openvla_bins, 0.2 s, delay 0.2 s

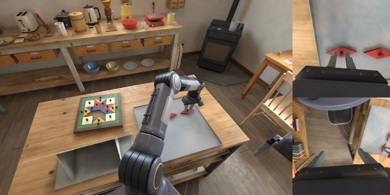R 356 199 368, 0 70 72, -47 -63 61, 110. L 296 80 981, 0 70 72, -98 15 -15, 27. Base. Head 62 46. Camera 802, 0 -69 -72

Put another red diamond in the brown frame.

128 128 128 128 128 128 255 128 128 129 128 128 128 62 128 128 128 128 128
